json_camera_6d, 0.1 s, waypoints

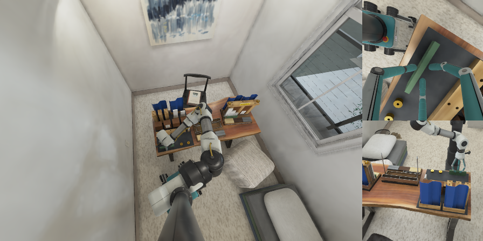R -144 250 1207, 0 45 89, -20 -87 44, 33, tips 0 -22 199, 20 11 199, -20 11 200. Base. Camera 2011, 0 -45 -89
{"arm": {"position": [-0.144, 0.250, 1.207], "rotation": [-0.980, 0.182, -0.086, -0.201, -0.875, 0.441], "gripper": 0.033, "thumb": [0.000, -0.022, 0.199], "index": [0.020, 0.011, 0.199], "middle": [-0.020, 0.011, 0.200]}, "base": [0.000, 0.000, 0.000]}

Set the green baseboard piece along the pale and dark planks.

{"arm": {"position": [-0.144, 0.257, 1.219], "rotation": [-0.979, 0.183, -0.087, -0.202, -0.875, 0.441], "gripper": 0.019, "thumb": [0.000, -0.016, 0.199], "index": [0.012, 0.007, 0.197], "middle": [-0.011, 0.006, 0.198]}, "base": [0.000, 0.000, 0.000]}
